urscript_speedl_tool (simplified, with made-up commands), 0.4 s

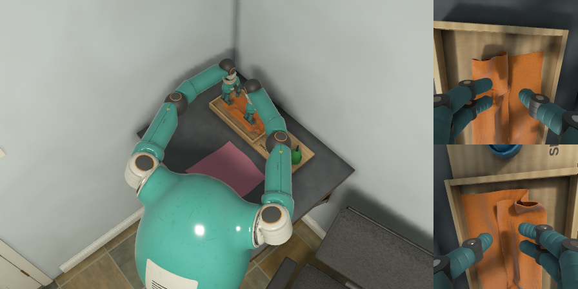R 155 1474 1124, 13 99 11, -77 17 -62, 30, tips 0 -24 146, 12 23 147, -12 23 147. L 54 1475 1240, 13 99 11, 75 -17 63, 30, tips 0 24 145, 12 -23 147, -12 -22 146. Base. Camera 1550, -1 83 55, 100 2 0

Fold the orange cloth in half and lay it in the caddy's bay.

right: speedl(in_tool([0.002, -0.006, 0.066, 0.07, 0.01, 0.00]), a=5)
right: rq_move(195)
right: set_thumb([0.000, 0.000, 0.000])
right: set_index([0.000, 0.000, 0.000])
right: set_middle([0.000, 0.000, 0.000])
left: speedl(in_tool([0.001, -0.008, 0.064, -0.02, 0.00, 0.02]), a=5)
left: rq_move(194)
left: set_thumb([0.000, 0.000, 0.000])
left: set_index([0.000, 0.000, 0.000])
left: set_middle([0.000, 0.000, 0.000])
set_base([0.000, 0.000, 0.000])
